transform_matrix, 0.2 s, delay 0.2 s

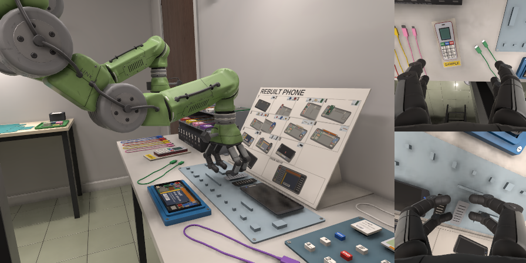R 532 -53 33, 0 0 -100, -37 93 0, 30, tips 18 -23 130, 18 23 131, -18 23 131, -18 -23 131. L 432 290 173, 0 0 -100, 0 -100 0, 126, tips 18 74 147, 18 -74 147, -18 -74 147, -18 74 147. Base. Camera 207 -693 303, 34 92 -19, 93 -36 -5
right matrix: -0.928 -0.374 -0.002 0.532 -0.374 0.928 0.000 -0.053 0.002 0.001 -1.000 0.033; gripper: 0.030; thumb: 0.018 -0.023 0.130; index: 0.018 0.023 0.131; middle: -0.018 0.023 0.131; ring: -0.018 -0.023 0.131
left matrix: 1.000 -0.001 0.000 0.432 -0.001 -1.000 0.001 0.290 0.000 -0.001 -1.000 0.173; gripper: 0.126; thumb: 0.018 0.074 0.147; index: 0.018 -0.074 0.147; middle: -0.018 -0.074 0.147; ring: -0.018 0.074 0.147
base: 0.000 0.000 0.000

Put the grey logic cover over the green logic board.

right matrix: -0.995 -0.095 0.010 0.563 -0.095 0.995 0.002 -0.044 -0.010 0.001 -1.000 0.024; thumb: 0.018 -0.024 0.131
left matrix: 1.000 -0.001 0.000 0.432 -0.001 -1.000 0.000 0.290 0.000 0.000 -1.000 0.173
